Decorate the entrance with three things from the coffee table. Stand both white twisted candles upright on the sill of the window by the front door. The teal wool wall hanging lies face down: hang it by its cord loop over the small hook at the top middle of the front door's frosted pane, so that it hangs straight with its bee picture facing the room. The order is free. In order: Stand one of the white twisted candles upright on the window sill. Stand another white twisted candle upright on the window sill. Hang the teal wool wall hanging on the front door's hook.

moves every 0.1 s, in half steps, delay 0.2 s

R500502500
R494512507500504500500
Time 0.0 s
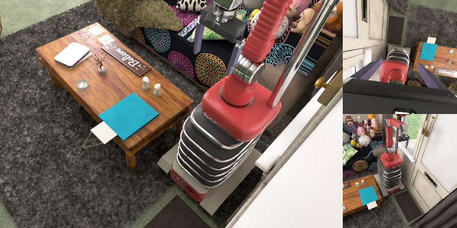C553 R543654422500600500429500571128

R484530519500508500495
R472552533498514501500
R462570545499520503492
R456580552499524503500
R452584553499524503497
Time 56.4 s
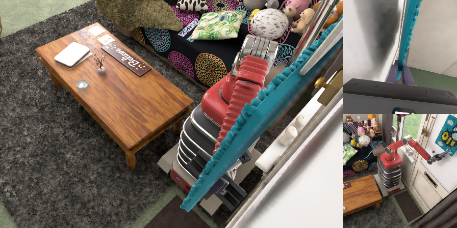C553 R522604294474412460429489570014

R500512500
R500514500
R500500500
hold
hold
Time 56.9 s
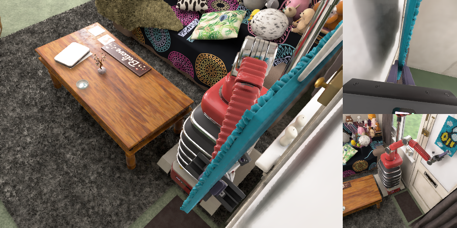C553 R522606294474412460429489570013

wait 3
R500502500502500499540
R500502500502500499540
R500502500502500499540
R500502500502500499540
R500502500502500499540
R500500500502500499540
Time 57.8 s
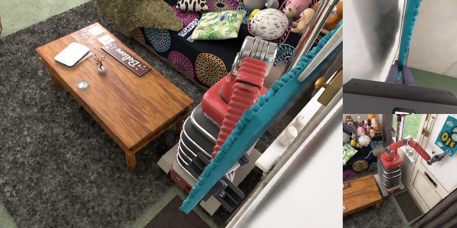C553 R522606294474412460429489570014

R500500500500500500540
R501502502500500500540
R501502502500500500540
R501500502500500500534
hold
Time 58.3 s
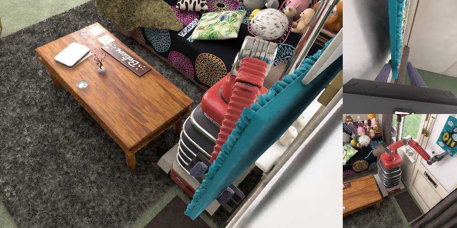C553 R522606294474412459429489569052

hold
hold
hold
R504504505
R513512516
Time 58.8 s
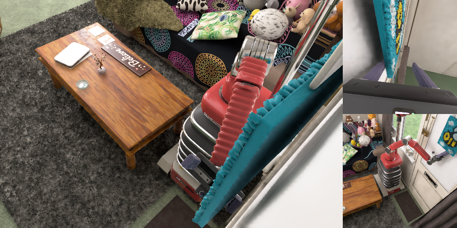C553 R522606294474412459429489569090

R524520529
R536530542
R543536550
R547538552
R547538552
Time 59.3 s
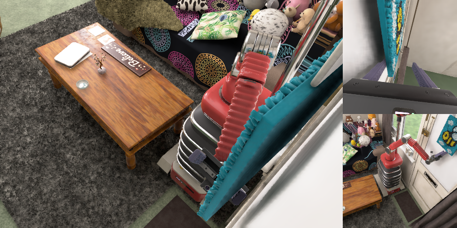C553 R527610300474413459429488569090

R546536555
R525536559
R485530566
R448526570
R432522572
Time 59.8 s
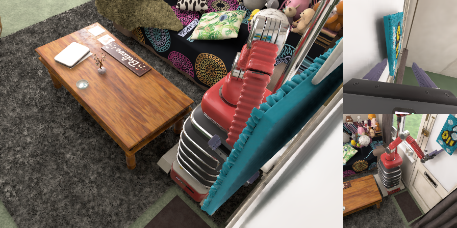C553 R538618313474413458429488569090

R434522567
R448516553
R466510535
R485506517
hold
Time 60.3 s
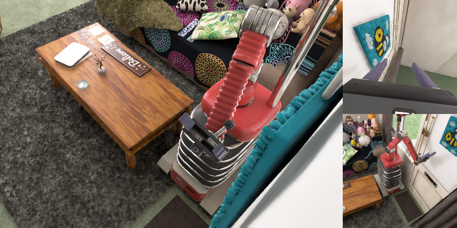C553 R522625332474413459429488569090

R500502500
hold
hold
hold
hold
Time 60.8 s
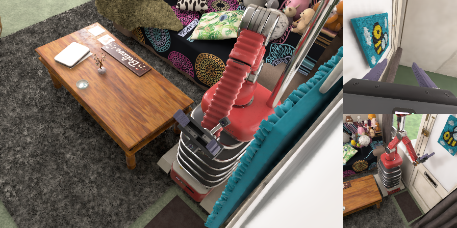C553 R520625334474413459429489569090

hold
hold
hold
hold
hold
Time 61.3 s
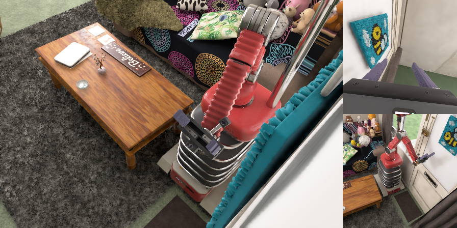C553 R520625334474413459429489569090

hold
hold
hold
hold
hold
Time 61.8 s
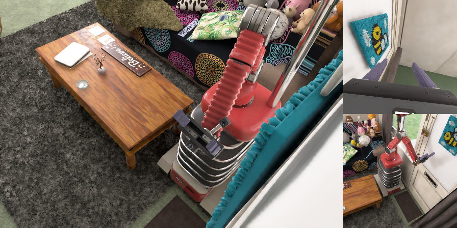C553 R520625334474413459429489569090

hold
hold
hold
hold
hold
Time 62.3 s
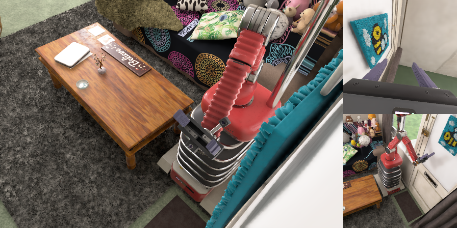C553 R520625334474413459429489569090

hold
hold
hold
hold
hold
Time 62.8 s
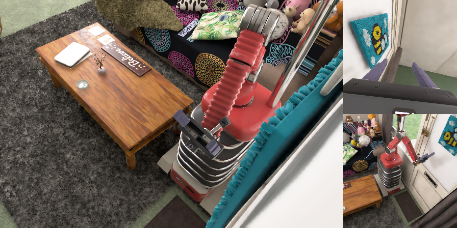C553 R520625334474413459429489569090

done
